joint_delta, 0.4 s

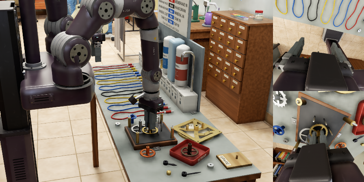R joints -18 40 37 97 -2 6 -7, 372 -86 58, 0 0 -100, 46 -89 0, 14. L joints 43 -6 41 121 0 24 -44, 237 356 235, 0 -1 -100, -1 -100 1, 94. Torso joints 782. Base. Camera -47 -1241 711, 27 88 -38, 96 -29 1

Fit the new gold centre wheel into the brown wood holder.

R501500500501504500495515 L499500500500500501501500 B500500500
